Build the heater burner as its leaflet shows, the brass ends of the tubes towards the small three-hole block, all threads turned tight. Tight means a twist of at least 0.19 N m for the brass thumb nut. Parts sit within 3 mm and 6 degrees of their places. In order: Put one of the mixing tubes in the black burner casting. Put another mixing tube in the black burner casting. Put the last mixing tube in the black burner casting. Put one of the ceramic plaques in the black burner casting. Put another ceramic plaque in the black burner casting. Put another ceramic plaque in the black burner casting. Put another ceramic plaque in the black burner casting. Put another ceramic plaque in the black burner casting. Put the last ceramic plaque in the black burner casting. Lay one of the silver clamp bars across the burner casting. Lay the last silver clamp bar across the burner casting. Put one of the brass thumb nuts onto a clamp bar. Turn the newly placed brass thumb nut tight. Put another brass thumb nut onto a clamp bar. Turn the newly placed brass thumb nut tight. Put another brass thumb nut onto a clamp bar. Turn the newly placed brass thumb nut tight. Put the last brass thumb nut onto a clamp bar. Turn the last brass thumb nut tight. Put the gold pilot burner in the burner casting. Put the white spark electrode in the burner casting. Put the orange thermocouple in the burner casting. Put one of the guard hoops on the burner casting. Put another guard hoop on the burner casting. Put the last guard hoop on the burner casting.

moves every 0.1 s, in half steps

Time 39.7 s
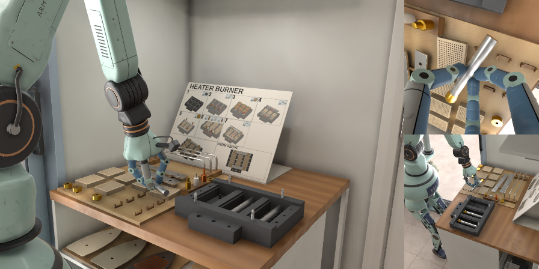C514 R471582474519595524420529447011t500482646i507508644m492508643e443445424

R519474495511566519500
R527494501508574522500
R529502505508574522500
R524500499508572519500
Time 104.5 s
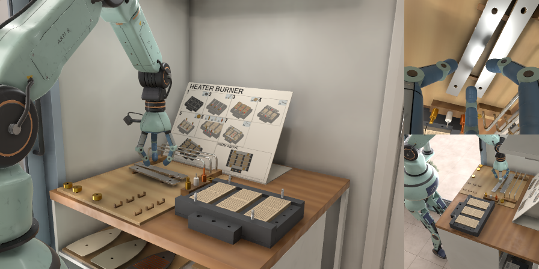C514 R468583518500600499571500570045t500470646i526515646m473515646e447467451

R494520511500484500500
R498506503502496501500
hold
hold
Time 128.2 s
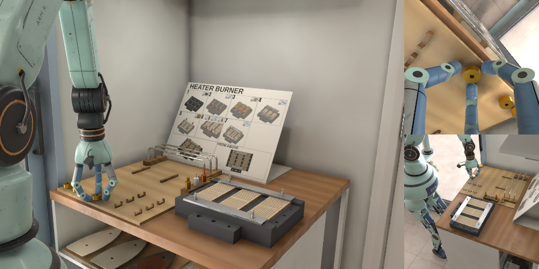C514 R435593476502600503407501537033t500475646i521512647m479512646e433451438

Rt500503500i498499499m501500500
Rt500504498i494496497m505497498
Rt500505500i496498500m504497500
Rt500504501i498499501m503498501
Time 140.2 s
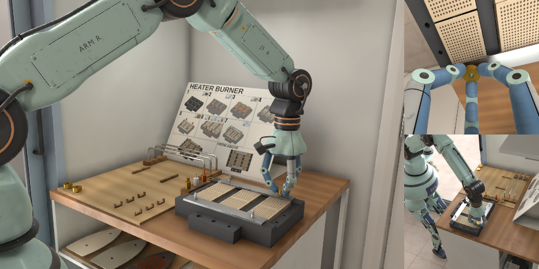C514 R552582462501600500497500600019t500482646i515509646m485509646e486475426

R500500500502618501500
R500500500500620500500
R500500500500620500500
R500500500500618500500
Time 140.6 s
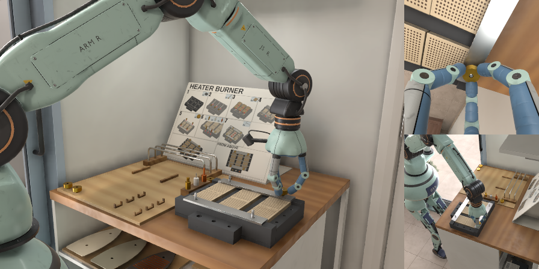C514 R552582462500600500577500564019t500482646i515509646m485509646e486475426

R500500500500618500500
R500500500502618501500
R500500500502620501500
R500500500500620500500
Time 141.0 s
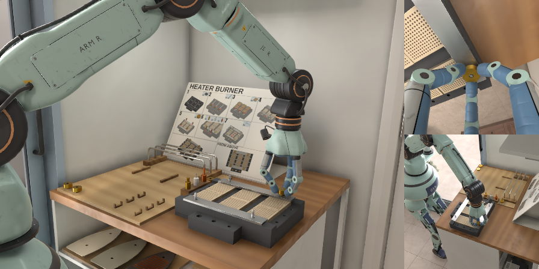C514 R552582462500600500598500481019t500482646i515509646m485509646e486475426

R500500500500618500500
R499500502500620500500
R500500500500620500500
R500500500500618500500
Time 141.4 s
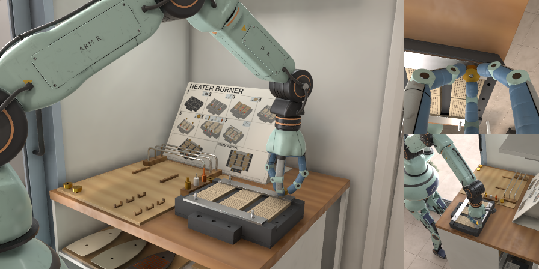C514 R552582462500600500546500411019t500483646i515509646m485509646e486475426

R500500500500620500500m507493496
R500500500500618500500
R500500500500620500500t500506497i493495496m506495497
R500500503500618500500t500502499i498498499m502498499
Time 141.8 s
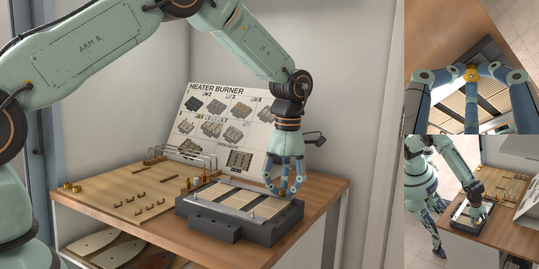C514 R552582462500600500459500409019t500482646i515509646m484509646e486475426

R502500501500602500500t500499500i501501500m499501500
R500500500500518500500t500497500i503502500m497502500
R500500500500430500500t500496500
R500500500500388500500
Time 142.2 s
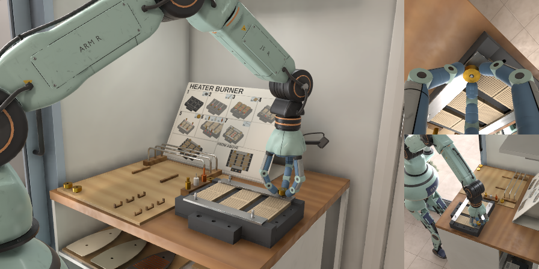C514 R552582462500600500465500406026t500479646i518511646m482511646e486475426

R500500500500382500500
R500500500500382500500t500499500i501500500m499500500
R500500500500382500500t500499500i502500500
R500500500500382500500
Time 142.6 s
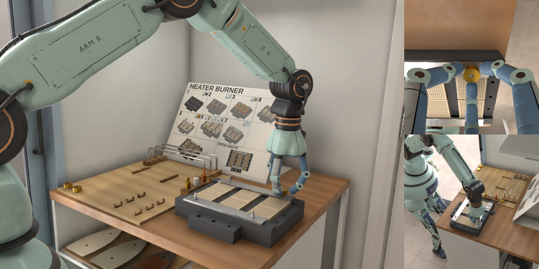C514 R552582462500600500551500414028t500478646i519511646m481511646e486475426

R500500500500380500500
R500502500500380500500
R500502500500380500500
R500500500500380500500
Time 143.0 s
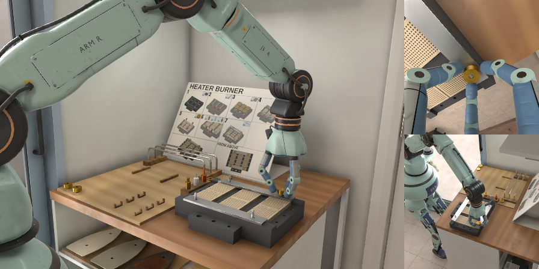C514 R552582462500600500599500486029t500477646i520511646m481511646e487475426

R500498500500380500500
R500500500500382500500m499501500
R500500500500380500500
R500500500500382500500
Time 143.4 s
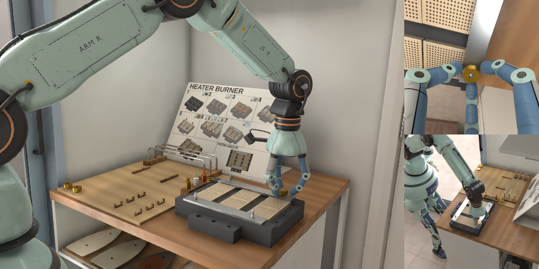C514 R552582462500600500573500569030t500477646i520511646m480512646e486475426

R500500500500382500500
R500500500500380500500
R500500500500380500500
R500500500500382500500
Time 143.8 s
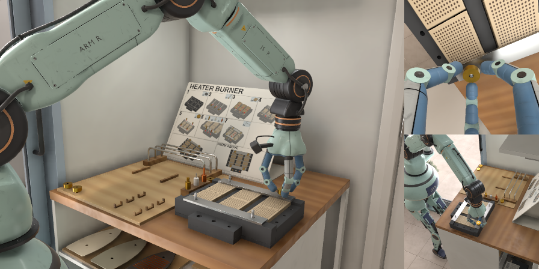C514 R552582462500600500492500600030t500477646i520511646m480512646e486475426

R500500500500382500500
R500500500500380500500
R500500500500382500500
R500500500501380498500
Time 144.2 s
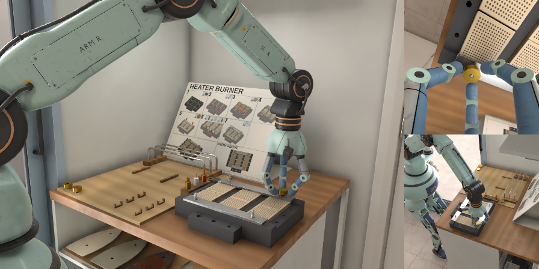C514 R552582462500600500417500556030t500477646i520511646m480512646e487475426

R500500500501380498500t500504500i496498500m503498500
R500500500500380500500
R500500500500390500500t500504500
R500500500500430500500t500504500i496498500m503498500
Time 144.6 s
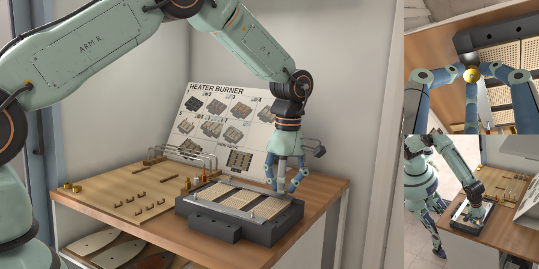C514 R552582462500600500403500477023t500481646i517510647m483510646e487475426

Ri501500500m503498500
R500500500500496500500t500499500m503498501
Rt500502499i497498498m501499499
Rt500505498i492495497m505497497
R500500500500508500500t500505498i494496498m504498497
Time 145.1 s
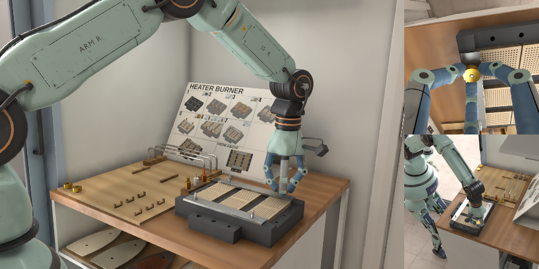C514 R552582462500600500404500472021t500482646i517509646m484509646e487475426

R500500500500550500500t500505498i494496498m505497498
R499500502500596500500t500505498i493496497m506496497
R499500502500616500500t500506497i491496496
R500500500500618500500t500507497i490496496m507494496
